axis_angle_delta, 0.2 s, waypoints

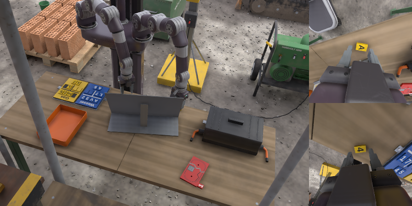R 304 181 45, 0 0 -100, 67 -74 0, 50. L 296 513 43, -1 -1 -100, 46 89 -1, 50. Base. Camera 1566 722 1270, -69 -20 -69, -31 95 5

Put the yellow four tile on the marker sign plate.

right position: 0.1 0.0 -1.3; rotation: -0.02 0.02 -1.00 3.0
left position: 0.0 0.0 0.0
base: 0.0 0.0 0.0
